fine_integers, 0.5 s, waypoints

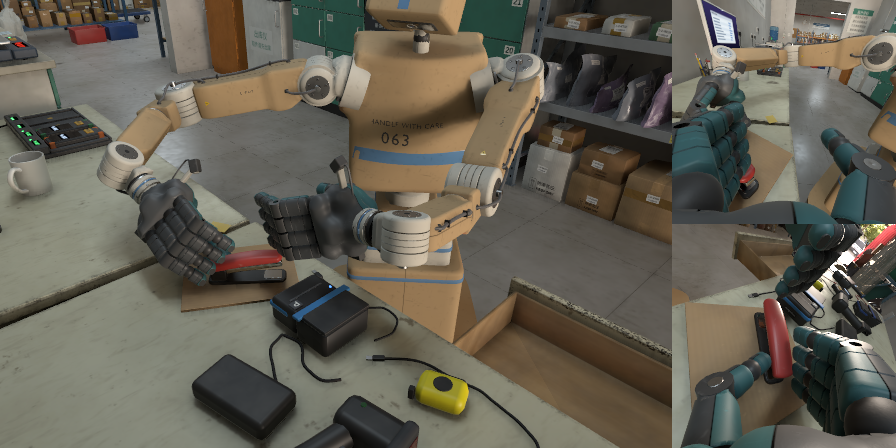R 547 -398 185, 39 77 -51, 87 -12 48, 30, tips 0 -33 181, 43 23 184, 14 23 184, -14 23 184, -43 23 184. L 497 -239 274, -68 -70 -19, -73 67 12, 109, tips 0 69 180, 43 -66 183, 14 -66 183, -14 -66 183, -43 -66 183. Camera 1321 -104 723, -86 -7 -51, -8 100 0
54740,-39824,18478,-16770,-18958,-13992,3024,0,-3280,18069,4273,2325,18381,1425,2323,18381,-1424,2327,18382,-4273,2323,18381,49702,-23919,27415,7967,-16064,4930,10886,0,6888,18042,4273,-6579,18335,1424,-6579,18334,-1425,-6579,18335,-4273,-6579,18334

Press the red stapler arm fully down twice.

54735,-39831,17961,-16796,-18988,-13910,1458,0,-2399,17819,4273,2112,18225,1424,2111,18225,-1424,2113,18225,-4273,2111,18225,49789,-23904,27353,7966,-16057,4924,10960,0,6967,18029,4273,-6592,18319,1424,-6592,18319,-1424,-6592,18319,-4273,-6592,18319
